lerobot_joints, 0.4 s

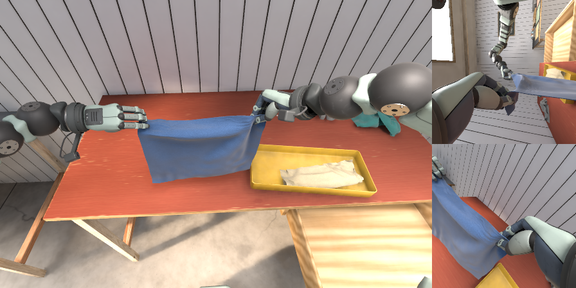R joints 123 57 80 121 51 2 -28, 494 -118 1179, 6 41 -91, 95 25 17, 0, tips 12 38 103, 19 43 106, 3 38 106, -11 38 102. L joints 107 69 70 104 0 -49 -130, 495 153 1180, 47 -68 -57, 41 74 -54, 0, tips 14 -33 105, 18 -45 106, 3 -39 105, -11 -39 103. Torso joints 801. Base. Head -3 50. Camera 132 -3 1530, 64 -3 -77, -5 -100 0
{"right_j1.pos": 123.1, "right_j2.pos": 57.2, "right_j3.pos": 79.8, "right_j4.pos": 121.1, "right_j5.pos": 50.9, "right_j6.pos": 1.7, "right_j7.pos": -28.3, "right_grip.pos": 0, "right_thumb_x.pos": 12.4, "right_thumb_y.pos": 38.1, "right_thumb_z.pos": 102.8, "right_index_x.pos": 18.9, "right_index_y.pos": 42.6, "right_index_z.pos": 105.6, "right_middle_x.pos": 2.9, "right_middle_y.pos": 38.3, "right_middle_z.pos": 105.7, "right_ring_x.pos": -10.7, "right_ring_y.pos": 38.3, "right_ring_z.pos": 102.3, "left_j1.pos": 107.2, "left_j2.pos": 69.1, "left_j3.pos": 69.8, "left_j4.pos": 103.7, "left_j5.pos": 0.4, "left_j6.pos": -49.2, "left_j7.pos": -130.4, "left_grip.pos": 0, "left_thumb_x.pos": 14.0, "left_thumb_y.pos": -33.1, "left_thumb_z.pos": 105.4, "left_index_x.pos": 18.2, "left_index_y.pos": -45.1, "left_index_z.pos": 106.3, "left_middle_x.pos": 3.2, "left_middle_y.pos": -39.1, "left_middle_z.pos": 104.8, "left_ring_x.pos": -10.8, "left_ring_y.pos": -38.5, "left_ring_z.pos": 102.5, "t1.pos": 801.3, "forward.pos": 0.0, "left.pos": 0.0, "turn_left.pos": 0.0, "pan.pos": -2.9, "tilt.pos": 50.0}

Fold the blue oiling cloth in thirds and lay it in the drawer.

{"right_j1.pos": 122.9, "right_j2.pos": 57.0, "right_j3.pos": 79.7, "right_j4.pos": 120.7, "right_j5.pos": 50.7, "right_j6.pos": 1.6, "right_j7.pos": -28.6, "right_grip.pos": 0, "right_thumb_x.pos": 18.6, "right_thumb_y.pos": 70.9, "right_thumb_z.pos": 79.6, "right_index_x.pos": 14.5, "right_index_y.pos": 18.3, "right_index_z.pos": 91.5, "right_middle_x.pos": 5.1, "right_middle_y.pos": 25.9, "right_middle_z.pos": 96.9, "right_ring_x.pos": -10.7, "right_ring_y.pos": 38.2, "right_ring_z.pos": 102.3, "left_j1.pos": 107.0, "left_j2.pos": 68.8, "left_j3.pos": 69.8, "left_j4.pos": 103.2, "left_j5.pos": 0.2, "left_j6.pos": -49.3, "left_j7.pos": -130.4, "left_grip.pos": 0, "left_thumb_x.pos": 19.6, "left_thumb_y.pos": -75.6, "left_thumb_z.pos": 76.9, "left_index_x.pos": 14.7, "left_index_y.pos": -16.7, "left_index_z.pos": 90.0, "left_middle_x.pos": 4.7, "left_middle_y.pos": -28.2, "left_middle_z.pos": 97.4, "left_ring_x.pos": -10.8, "left_ring_y.pos": -38.9, "left_ring_z.pos": 102.1, "t1.pos": 801.4, "forward.pos": -118.0, "left.pos": -3.4, "turn_left.pos": -0.1, "pan.pos": -3.0, "tilt.pos": 50.0}
